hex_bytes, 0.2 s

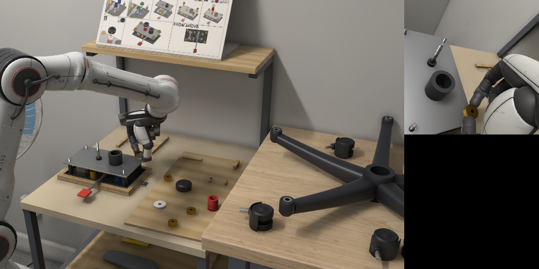R -187 720 1322, -3 100 3, -47 -4 88, 9, tips 25 44 154, 25 85 157, 9 63 90, -15 60 80, -31 59 72. Base. Camera 785, 0 44 90, 100 -1 0

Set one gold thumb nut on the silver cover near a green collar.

7FA80283D800800800FFF800800800800800800800800800800800800800800800800800800
